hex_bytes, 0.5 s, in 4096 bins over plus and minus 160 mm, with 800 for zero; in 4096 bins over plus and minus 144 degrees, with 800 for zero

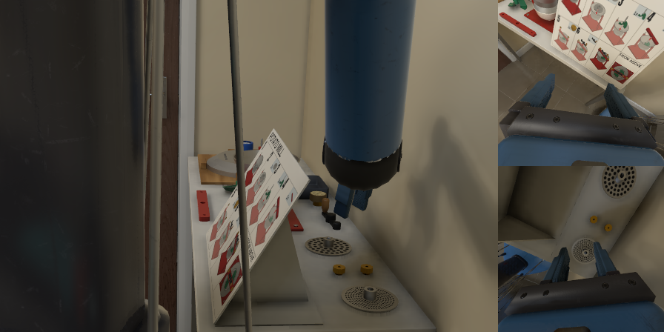R 207 360 1091, -10 98 19, 72 -6 69, 47. L -234 315 1072, 65 64 40, 52 0 -85, 94. Base. Camera 537, 1 26 97, 100 -4 0

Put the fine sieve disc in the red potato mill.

4C580DC197ED81090D810800800800800800800000800800800
